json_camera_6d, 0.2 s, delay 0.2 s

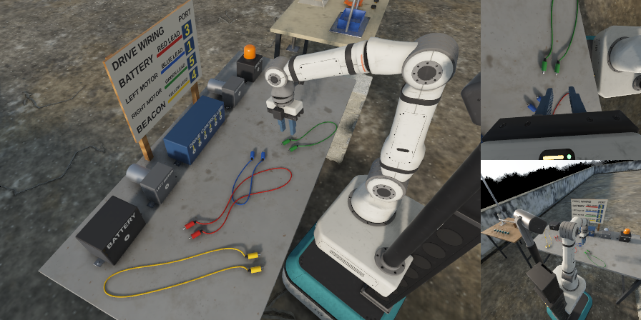R 163 -106 1032, 22 67 71, 75 35 -56, 30. Base. Camera 852, -1 -64 -77
{"arm": {"position": [0.163, -0.106, 1.032], "rotation": [0.620, -0.658, 0.427, 0.752, 0.346, -0.560], "gripper": 0.030}, "base": [0.000, 0.000, 0.000]}

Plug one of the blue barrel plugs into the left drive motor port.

{"arm": {"position": [0.121, -0.086, 1.046], "rotation": [0.413, -0.851, 0.325, 0.879, 0.278, -0.388], "gripper": 0.030}, "base": [0.000, 0.000, 0.000]}
